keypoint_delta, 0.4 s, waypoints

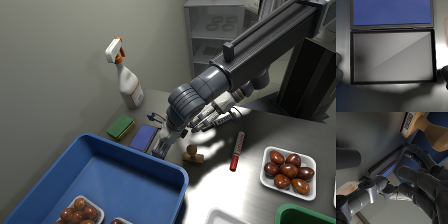R -6 489 370, -85 40 -35, -1 -68 -74, 13, tips 0 -16 145, 12 15 146, -12 15 147. L -108 527 339, -38 91 17, 47 3 88, 124, tips 0 71 146, 12 -70 146, -12 -70 147. Camera 545, -14 74 66, 98 18 0

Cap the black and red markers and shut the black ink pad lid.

R500500500499504503499498496t500500500i500500500m500500500 L500499501488501476512502523t500486500i500513500m500513500
